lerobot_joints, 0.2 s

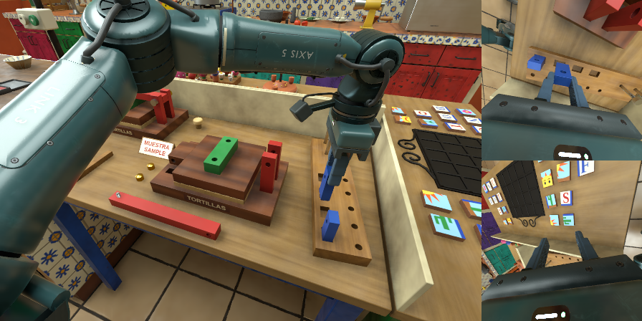R joints 116 68 -89 122 -96 92 139, 447 -299 230, 51 -9 -85, -86 -8 -51, 52. L joints 112 6 -105 75 -66 83 -15, 483 -26 139, 1 -1 -100, 99 17 1, 29. Torso joints 244. Base. Head 20 38. Camera 111 29 425, 74 27 -61, 34 -94 0
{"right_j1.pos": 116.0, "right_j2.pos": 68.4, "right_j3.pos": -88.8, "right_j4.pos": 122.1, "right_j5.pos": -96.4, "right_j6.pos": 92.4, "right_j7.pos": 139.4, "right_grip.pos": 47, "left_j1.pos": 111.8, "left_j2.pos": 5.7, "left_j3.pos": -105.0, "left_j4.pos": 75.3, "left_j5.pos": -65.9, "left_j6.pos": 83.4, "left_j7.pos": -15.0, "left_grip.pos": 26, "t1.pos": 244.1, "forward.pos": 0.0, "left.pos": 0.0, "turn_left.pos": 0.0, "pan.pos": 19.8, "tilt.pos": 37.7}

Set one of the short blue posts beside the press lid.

{"right_j1.pos": 116.1, "right_j2.pos": 68.3, "right_j3.pos": -88.7, "right_j4.pos": 122.0, "right_j5.pos": -96.3, "right_j6.pos": 92.6, "right_j7.pos": 139.3, "right_grip.pos": 47, "left_j1.pos": 117.3, "left_j2.pos": 8.4, "left_j3.pos": -104.2, "left_j4.pos": 73.3, "left_j5.pos": -61.7, "left_j6.pos": 88.4, "left_j7.pos": -14.1, "left_grip.pos": 0, "t1.pos": 242.8, "forward.pos": 0.1, "left.pos": 0.2, "turn_left.pos": 0.0, "pan.pos": 19.7, "tilt.pos": 37.8}
